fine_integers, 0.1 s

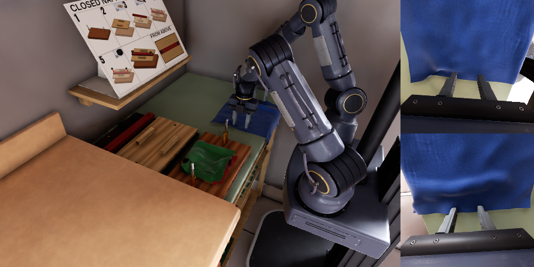R 406 -363 27, 0 -5 -100, 100 -3 0, 43. L 413 -107 27, 0 0 -100, -100 0 0, 43. Base. Camera 161 797 680, 35 -71 -61, -89 -45 1
40552,-36293,2663,22290,21709,-548,4309,41325,-10681,2674,22246,-22154,-60,4324,0,0,0

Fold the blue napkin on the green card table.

40490,-36365,2006,22274,21699,-521,4309,41241,-10719,1991,22258,-22140,-34,4324,-3,-4,-1
